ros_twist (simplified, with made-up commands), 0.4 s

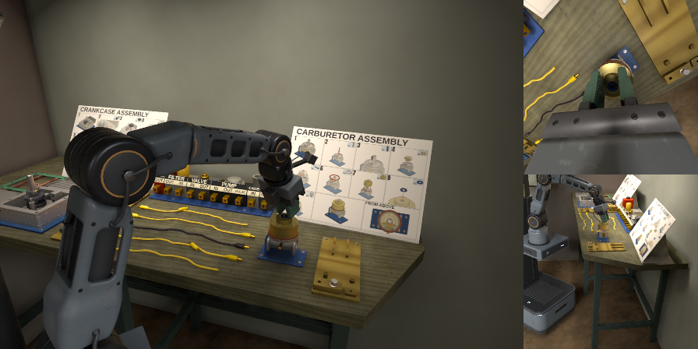R 543 123 136, 38 10 -92, 24 -97 0, 24. Base. Camera 92 -457 514, 50 78 -37, 85 -53 2

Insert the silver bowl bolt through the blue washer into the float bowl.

twist: {linear: {x: -0.001, y: -0.004, z: 0.030}, angular: {x: 0.00, y: 0.02, z: 0.02}}
gripper: {position: 0.024}
cmd_vel: {linear: {x: 0.000, y: 0.000}, angular: {z: 0.000}}
